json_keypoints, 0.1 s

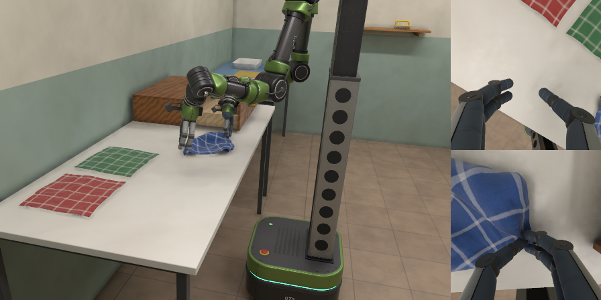R 387 22 30, -1 0 -100, 0 -100 0, 0, tips 0 -7 145, 12 6 146, -12 4 146. L 416 590 185, 19 10 -98, 46 -89 0, 42, tips 0 30 146, 12 -29 147, -12 -29 147. Base. Camera 9 1737 642, 20 -91 -37, -97 -23 3
{"right": {"points": [387.3, 21.7, 150.0, 386.8, 32.2, 30.0, 386.7, 12.2, 29.9], "thumb": [0.0, -6.7, 144.7], "index": [11.5, 5.6, 146.1], "middle": [-11.5, 3.9, 146.1]}, "left": {"points": [393.3, 578.2, 302.2, 430.0, 562.6, 184.9, 401.4, 617.2, 184.9], "thumb": [0.0, 29.9, 145.7], "index": [11.5, -28.5, 146.9], "middle": [-11.5, -29.2, 147.0]}, "base": [0.0, 0.0, 0.000]}

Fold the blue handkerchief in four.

{"right": {"points": [398.9, 13.7, 150.5, 398.4, 24.1, 30.6, 398.3, 4.1, 30.5], "thumb": [0.0, 3.0, 139.7], "index": [11.5, -2.4, 142.6], "middle": [-11.5, -3.7, 142.6]}, "left": {"points": [393.5, 577.6, 302.4, 430.0, 562.2, 185.1, 401.6, 616.5, 185.1], "thumb": [0.0, 29.8, 145.6], "index": [11.5, -28.7, 146.8], "middle": [-11.5, -29.3, 147.0]}, "base": [-8.1, 5.4, 0.000]}
